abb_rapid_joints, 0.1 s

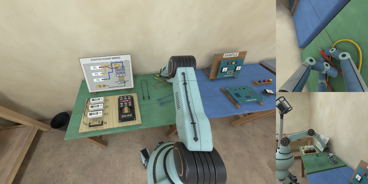R joints 22 58 78 -79 38 -53, 553 -407 19, 11 -73 -67, -10 66 -74, 25, tips 0 28 103, 15 8 147, -15 8 147. Torso joints 277. Base. Head -20 53. Camera 42 185 718, 56 -20 -80, -34 -94 0
MoveAbsJ [21.6,58.4,77.5,-78.6,38.4,-53.3], vmax, fine, tool0;
g_MoveTo 25.2;
Set_thumb [0.0,28.3,102.6];
Set_index [14.6,7.8,146.7];
Set_middle [-14.7,8.4,146.6];
Set_torso [276.6];
Set_base [0.0,0.0,0.0];
Set_head [-19.8,53.1];

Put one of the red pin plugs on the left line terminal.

MoveAbsJ [21.6,58.5,77.5,-78.6,38.3,-53.3], vmax, fine, tool0;
g_MoveTo 25.8;
Set_thumb [0.0,28.3,103.1];
Set_index [14.9,8.7,147.0];
Set_middle [-14.5,8.2,146.2];
Set_base [-0.2,-0.1,0.0];
